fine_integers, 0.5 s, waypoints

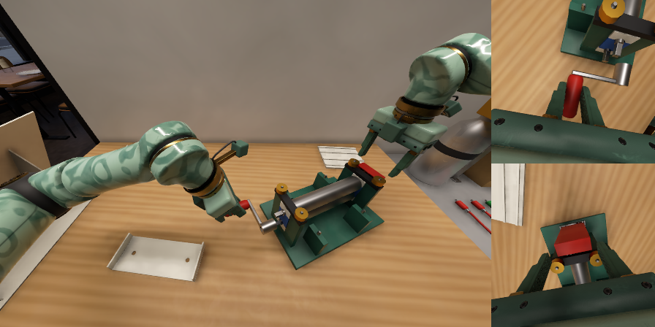R 514 -331 172, 0 0 -100, -91 -41 0, 74. L 417 22 111, 18 -39 -90, -91 -41 0, 23. Base. Head 1 42. Camera 199 0 447, 74 1 -67, 1 -100 0
51396,-33121,17194,-26348,17094,-70,7369,41709,2194,11051,23965,-15502,5374,2319,0,0,0,122,7374

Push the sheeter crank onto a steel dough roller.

51446,-33100,17175,-26243,17186,95,7369,42546,2119,11463,24081,-15881,5576,1471,-9,-8,-12,113,7375
